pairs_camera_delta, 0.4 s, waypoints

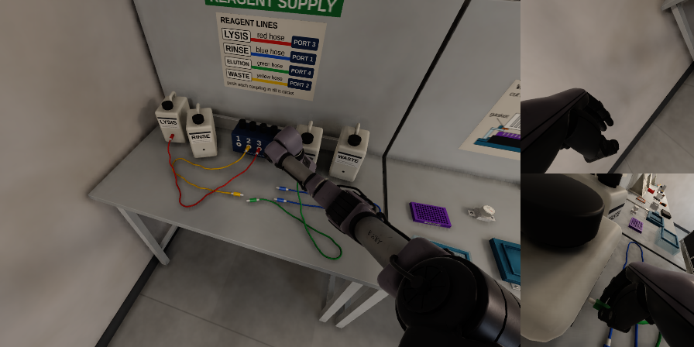R 161 5 968, -18 47 86, 93 37 -1, 8, tips 15 36 124, 21 59 125, 5 59 125, -12 42 56, -28 39 51. L -465 571 278, -17 79 59, 88 39 -28, 23, tips 15 -28 125, 22 -66 125, 5 -66 126, -11 -40 66, -27 -38 59. Base. Head -60 48. Camera 1639, 0 -67 -74

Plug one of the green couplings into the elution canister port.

R: position x=+3 y=-8 z=+7 rotation rx=+0.3 ry=+0.1 rz=-0.1 grip=-8 thumb thumb_x=+6 thumb_y=+36 thumb_z=-19 index index_x=-2 index_y=-20 index_z=-9 middle middle_x=+0 middle_y=-17 middle_z=-10 ring ring_x=+0 ring_y=+0 ring_z=+0 little little_x=+0 little_y=+0 little_z=+0 | L: position x=+0 y=+0 z=+0 grip=+1 thumb thumb_x=+0 thumb_y=+0 thumb_z=+0 index index_x=+0 index_y=-1 index_z=+0 middle middle_x=+0 middle_y=+0 middle_z=+0 ring ring_x=+0 ring_y=+0 ring_z=+0 little little_x=+0 little_y=+0 little_z=+0 | base forward=+0 left=+0 turn_left=+0.0 | head pan=+0.1 tilt=+0.0
